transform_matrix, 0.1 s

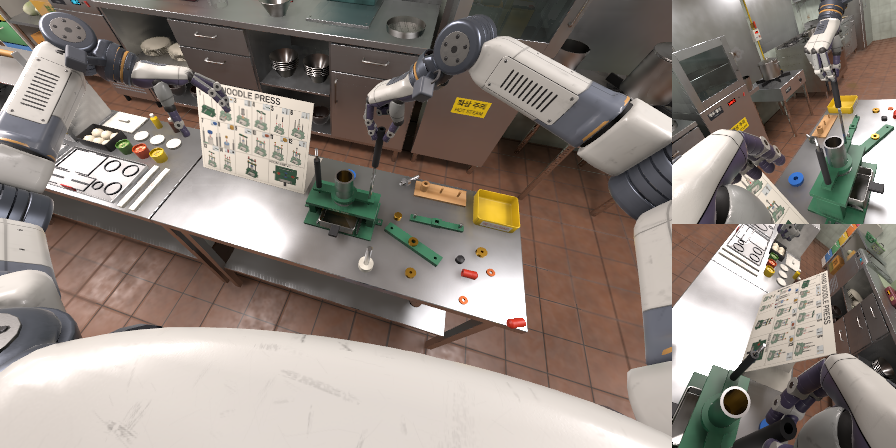R 606 -12 1120, -1 0 -100, 39 92 0, 10, tips 15 30 124, 24 55 125, 7 55 125, -10 43 56, -22 41 51. L 567 375 1143, -15 -42 -90, -59 76 -26, 90, tips 15 6 124, 20 -99 125, 4 -99 125, -12 -99 121, -28 -99 105. Base. Head 9 58. Camera 118 11 1502, 52 8 -85, 16 -99 0
right matrix: -0.920 0.391 -0.012 0.606 0.391 0.920 0.002 -0.012 0.012 -0.003 -1.000 1.120; gripper: 0.010; thumb: 0.015 0.030 0.124; index: 0.024 0.055 0.125; middle: 0.007 0.055 0.125; ring: -0.010 0.043 0.056; little: -0.022 0.041 0.051
left matrix: -0.791 -0.594 -0.145 0.567 -0.494 0.761 -0.421 0.375 0.360 -0.261 -0.896 1.143; gripper: 0.090; thumb: 0.015 0.006 0.124; index: 0.020 -0.099 0.125; middle: 0.004 -0.099 0.125; ring: -0.012 -0.099 0.121; little: -0.028 -0.099 0.105
base: 0.000 0.000 0.000
head: 0.157 1.012

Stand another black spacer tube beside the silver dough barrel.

right matrix: -0.920 0.391 -0.019 0.607 0.391 0.920 0.001 -0.012 0.018 -0.007 -1.000 1.114; gripper: 0.000; thumb: 0.016 0.038 0.122; index: 0.023 0.051 0.123; middle: 0.006 0.052 0.123
left matrix: -0.791 -0.594 -0.145 0.567 -0.494 0.761 -0.421 0.375 0.360 -0.261 -0.895 1.143; index: 0.021 -0.100 0.125
head: 0.155 1.011
